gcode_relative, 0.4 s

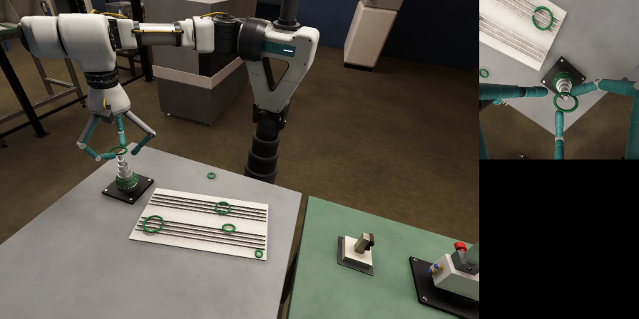R 543 -242 111, 0 0 -100, 25 -97 -1, 42, tips 0 -27 168, 24 13 167, -24 14 168. Camera 888 196 530, -73 -26 -63, -39 92 8

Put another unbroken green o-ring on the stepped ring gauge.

G91 G1 X-0.7 Y-0.9 Z-24.5 A-1.6 B5.7 C0.0 S41.2
M100 (middle) 0.3 -1.1 -0.8
